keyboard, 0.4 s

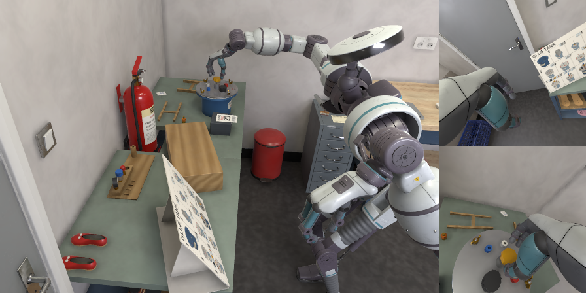R 4 772 1880, -1 100 0, -75 -1 66, 54, tips 21 21 153, 34 95 154, 9 95 154. L 262 623 580, 0 100 0, 95 0 33, 40, tips 21 -27 153, 30 -88 155, 6 -88 154. Base. Camera 1006, 2 56 83, 100 -3 0

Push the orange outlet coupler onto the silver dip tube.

R> a46 r5 s39 q4 x17 thumb 0 5 0 index 0 -4 0 middle 0 -4 0
